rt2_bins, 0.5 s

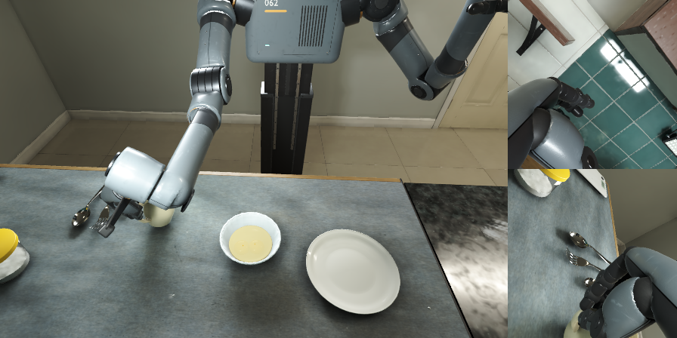R 608 -356 104, -20 9 -97, -43 -90 1, 1, tips 18 36 122, 24 52 124, 6 56 126, -14 60 120. L 533 281 488, 41 -91 -7, -91 -41 0, 96, tips 17 13 122, 29 -106 124, 6 -107 125, -18 -107 121. Camera 996 -53 608, -73 -6 -68, -7 100 -1

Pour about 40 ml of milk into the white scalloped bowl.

0 132 140 143 129 127 144 255 127 128 129 128 128 128 128 127 127 128 128 128 128 128 128 128 128 128 0 128 128 128 128 128 128 128 128 128 128 128 128
